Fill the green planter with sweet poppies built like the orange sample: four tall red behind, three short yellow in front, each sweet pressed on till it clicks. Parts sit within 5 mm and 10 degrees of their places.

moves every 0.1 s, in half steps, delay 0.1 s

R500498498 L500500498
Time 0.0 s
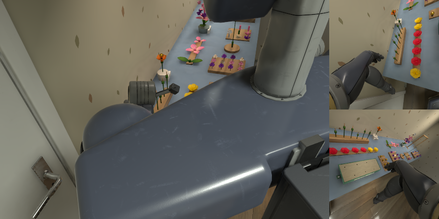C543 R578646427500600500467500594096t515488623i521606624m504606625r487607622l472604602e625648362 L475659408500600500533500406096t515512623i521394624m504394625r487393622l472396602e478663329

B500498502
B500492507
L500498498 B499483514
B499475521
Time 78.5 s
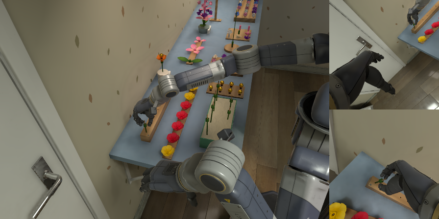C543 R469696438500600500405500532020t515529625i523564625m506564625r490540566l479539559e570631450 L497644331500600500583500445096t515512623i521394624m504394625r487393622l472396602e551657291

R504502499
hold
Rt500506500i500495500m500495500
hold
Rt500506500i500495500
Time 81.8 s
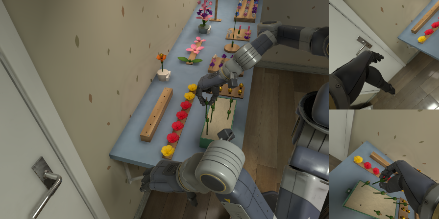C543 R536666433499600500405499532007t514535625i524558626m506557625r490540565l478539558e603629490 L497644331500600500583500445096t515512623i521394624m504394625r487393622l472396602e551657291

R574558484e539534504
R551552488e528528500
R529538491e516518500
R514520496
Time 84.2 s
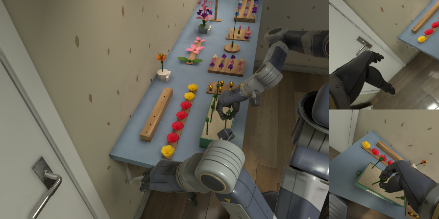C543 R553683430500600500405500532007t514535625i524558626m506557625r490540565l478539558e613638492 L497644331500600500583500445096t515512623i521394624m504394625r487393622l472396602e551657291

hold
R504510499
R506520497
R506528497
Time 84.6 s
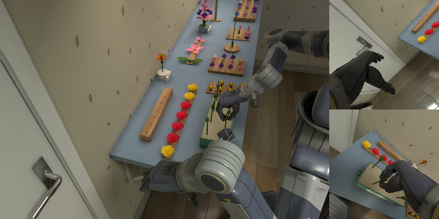C543 R553685430500600500405500532007t514535625i524558626m506557625r490540565l478539558e614638492 L497644331500600500583500445096t515512623i521394624m504394625r487393622l472396602e551657291

R504532497
R504528499
R504518499i499498500e502500500
R502508500t500501500i500499500
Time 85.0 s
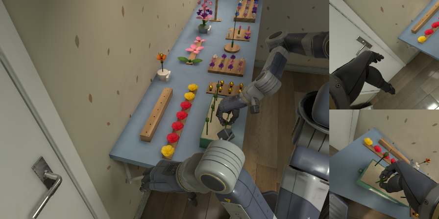C543 R553691429500600500405500532007t514535625i524558626m506557625r490540565l478539558e615641491 L497644331500600500583500445096t515512623i521394624m504394625r487393622l472396602e551657291

Rt500499500i500501500m500501500
Rt500498500i500502500m500503500
Rt500496500i500504500m500504500
Rt500495500i500505500m500505500
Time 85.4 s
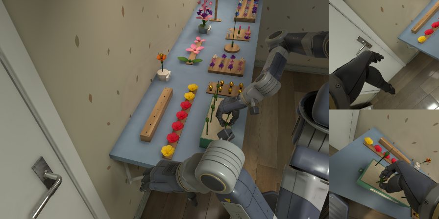C543 R553692429500600500405500532010t514534625i524559626m506559625r490540565l478539558e615641491 L497644331500600500583500445096t515512623i521394624m504394625r487393622l472396602e551657291

Ri500505499m500504500r500500501l500500501
Rt501498499
hold
Rt501500500m501501500
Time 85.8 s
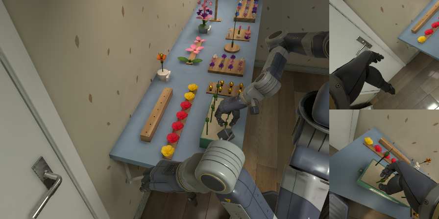C543 R553692429500600500405500532019t514530624i524564625m506564625r490540565l478539559e615641491 L497644331500600500583500445096t515512623i521394624m504394625r487393622l472396602e551657291

Ri499500500
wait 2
R502482502
R502458502t500496500i500504500m500504500
R502432502t500487500i500512500m500512500
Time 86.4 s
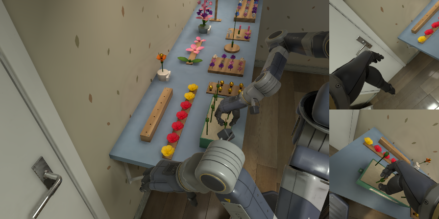C543 R553691429500600500405500532020t515530625i523565625m507564625r490540566l478539559e615640491 L497644331500600500583500445096t515512623i521394624m504394625r487393622l472396602e551657291

R501412504t500480500i500520500m500520500e479466509
R497404521t500481500i500518500m500518500e488456514
R490406540500502500500e505454519
R484420563
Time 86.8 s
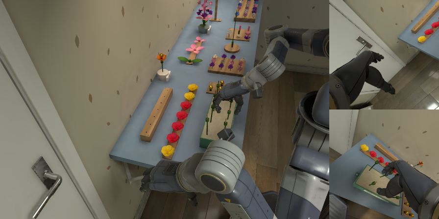C543 R553672431500600500405500532055t515512625i523583625m507582625r490540566l478539559e612634493 L497644330500600500583500445096t515512623i521394624m504394625r487393622l472396602e551657291

R480438580500502500500
R476458593
R473474601500502500500
R472492604e556494511
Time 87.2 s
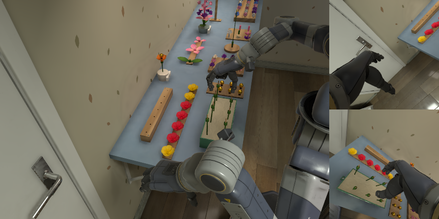C543 R548658448500600500406500534065t515506625i523587625m507586625r490540566l478539559e621627498 L497644331500600500583500445096t515512623i521394624m504394625r487393622l472396602e551657291

R472504604500502502500e550498506
R472516604500504502500e536506500
R473524601e528512498
R475534597502502500500e520516497
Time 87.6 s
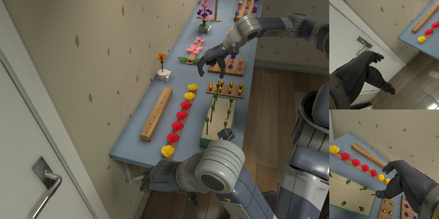C543 R541659471500600499407500536065t515506625i523587625m507587625r490540566l478539559e632626500 L497644331500600500583500445096t515512623i521394624m504394625r487393622l472396602e551657291

R474542593502502500500e512516496
R475550589500504502500e505518495
R477558587
R478568580
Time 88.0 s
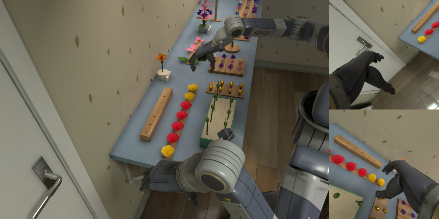C543 R535668492500600499407501537065t515506625i523587625m507587625r490540566l478539559e635630499 L497644331500600500583500445096t515512623i521394624m504394625r487393622l472396602e551657291

R479574572502502500500
R483582561e482526489
R486590551500502502500e482530487
R489592536500502502500e481534483
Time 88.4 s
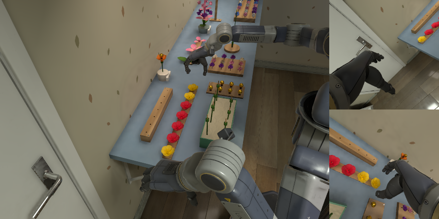C543 R530684509501600500408501539065t515506625i523587625m507587625r490540566l478539559e633636497 L497644331500600500583500445096t515512623i521394624m504394625r487393622l472396602e551657291

R494588523e481536481
R495568509502502502500e485528484
R498546502
R502522498
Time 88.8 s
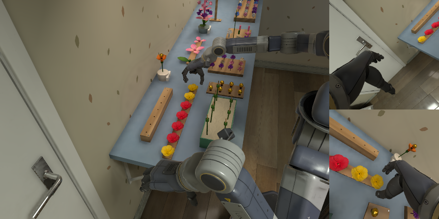C543 R528703515500600500408500540065t515506625i523587625m507587625r490540566l478539559e629642493 L497644331500600500583500445096t515512623i521394624m504394625r487393622l472396602e551657291

hold
hold
hold
hold
hold
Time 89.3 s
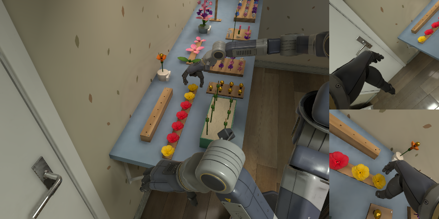C543 R528706515500600500408500540065t515506625i523587625m507587625r490540566l478539559e629644493 L497644331500600500583500445096t515512623i521394624m504394625r487393622l472396602e551657291

R500498498
hold
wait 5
R502516500
R502534500t500503500i500495500m500496500
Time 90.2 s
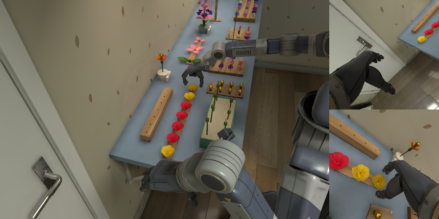C543 R528706515500600500408500540065t515506625i523587625m507587625r490540566l478539559e629644493 L497644331500600500583500445096t515512623i521394624m504394625r487393622l472396602e551657291

R502538498t500510500i500488500m500489500
R502528500t500510500
R502514500t500509500i500495500m500495500
R502504500t500503500i500498500m500497500
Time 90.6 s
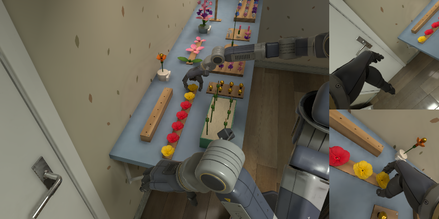C543 R528713515500600500408500540048t515514625i523577625m507578625r490540566l478539559e628647491 L497644331500600500583500445096t515512623i521394624m504394625r487393622l472396602e551657291

Rt500498500i501500500m500499500
Rt500504499i500496500m500496499
Rt500502499i500499500m500499500
Rt500506499i500498500m500498500
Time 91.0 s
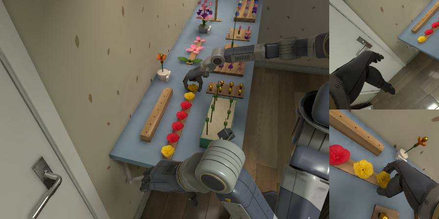C543 R528714515500600500408500540043t515516625i524575625m507575625r490540566l478539559e628647490 L497644331500600500583500445096t515512623i521394624m504394625r487393622l472396602e551657291

Rt500499500i500501500m500501500
Rt500499500i500501500m500501500
hold
hold
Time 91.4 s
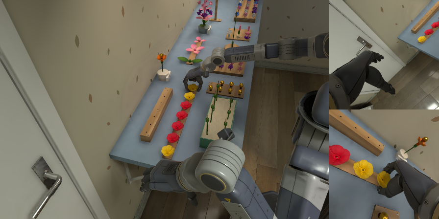C543 R528714515500600500408500540040t515519624i524574625m507574625r490540566l478539559e628647490 L497644331500600500583500445096t515512623i521394624m504394625r487393622l472396602e551657291

R502488500
R502476500
R504466499500502500500e504482512
R505456495
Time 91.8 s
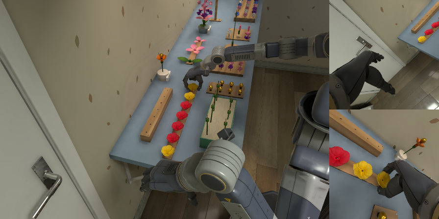C543 R528711515500600500408500540041t515519624i524575625m507575625r490540566l478539559e628646491 L497644331500600500583500445096t515512623i521394624m504394625r487393622l472396602e551657291

R510442488
R515426481
R524416470500502500500e527472516
R530410459e531468517
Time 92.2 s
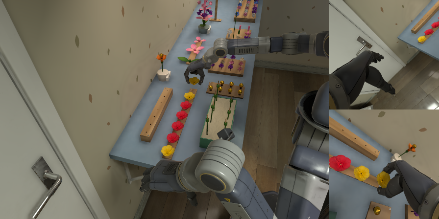C543 R529699513500600500409500541041t515519624i524575625m507575625r490540566l478539559e632642494 L497644331500600500583500445096t515512623i521394624m504394625r487393622l472396602e551657291

R537412452500502498500e530472513
R540418447498502498500e530476511
R543424441498502500500e530476510
R549428436
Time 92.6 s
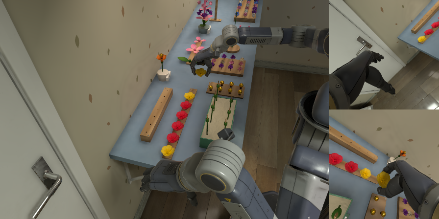C543 R537680503500600500410500543041t515519624i524575625m507575625r490540566l478539559e639636497 L497644331500600500583500445096t515512623i521394624m504394625r487393622l472396602e551657291

R552436431500502498500
R555448427
R559462422498502498500e522490501
R560480420498502500500e526494498
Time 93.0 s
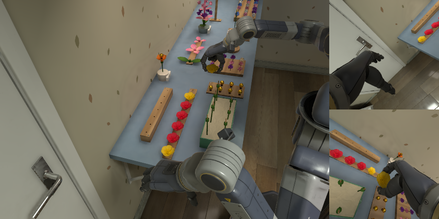C543 R548666488500600501410500544041t515518624i524575625m507575625r490540566l478539559e646633498 L497644331500600500583500445096t515512623i521394624m504394625r487393622l472396602e551657291

R558506420498502500500
R553528427498502498500
R543542441500502498500
R532546457
